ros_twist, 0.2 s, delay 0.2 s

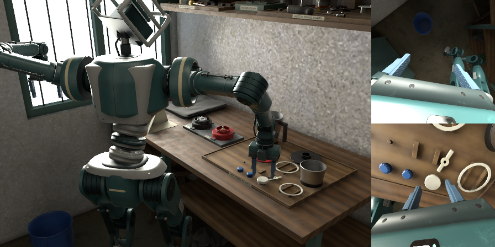R 71 -505 54, 0 0 -100, -18 -98 0, 59. L 195 476 285, -1 0 -100, 17 -99 0, 110. Base. Camera -1211 -536 779, 90 23 -38, 24 -97 -3

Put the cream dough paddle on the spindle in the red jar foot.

right_twist: {linear: {x: 0.002, y: 0.001, z: -0.040}, angular: {x: 0.00, y: 0.00, z: 0.00}}
right_gripper: {position: 0.060}
left_twist: {linear: {x: 0.000, y: 0.000, z: 0.000}, angular: {x: 0.00, y: 0.00, z: 0.00}}
left_gripper: {position: 0.110}
cmd_vel: {linear: {x: 0.000, y: 0.000}, angular: {z: 0.00}}
